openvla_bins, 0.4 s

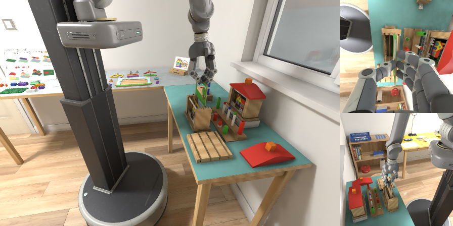R 155 -162 765, 13 84 53, 98 -19 7, 0, tips 0 -12 175, 30 8 177, 0 8 178, -30 9 177. Base. Camera 500, 0 -86 -52

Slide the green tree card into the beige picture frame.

129 134 132 128 128 128 0 128 128 128 128 128 128 128 128 128 128 128 128 128 128 128
